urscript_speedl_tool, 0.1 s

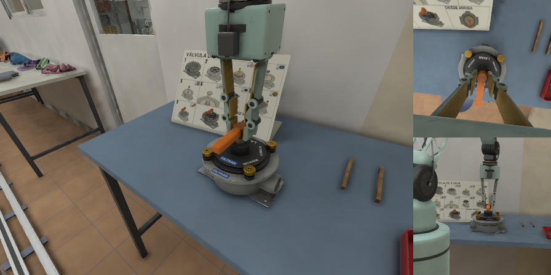R 66 241 412, 0 100 0, 79 0 -62, 31. Base. Camera 406, -3 54 84, 100 6 0

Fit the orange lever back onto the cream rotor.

speedl(in_tool([0.000, 0.000, -0.035, 0.00, 0.00, 0.00]), a=5)
rq_move(225)
set_base([0.000, 0.000, 0.00])
